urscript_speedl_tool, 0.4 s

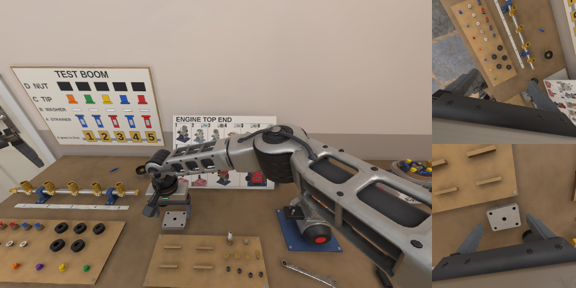R -140 484 320, 0 100 0, -100 0 0, 92. L -414 226 221, -15 96 25, 63 -10 77, 110. Base. Camera 538, 0 55 83, 100 0 0

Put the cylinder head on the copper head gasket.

speedl(in_tool([-0.001, 0.001, 0.008, 0.00, 0.00, 0.00]), a=5) # right
rq_move(42) # right
speedl(in_tool([0.000, 0.000, 0.000, 0.00, 0.00, 0.00]), a=5) # left
rq_move(0) # left
set_base([0.000, 0.000, 0.000])
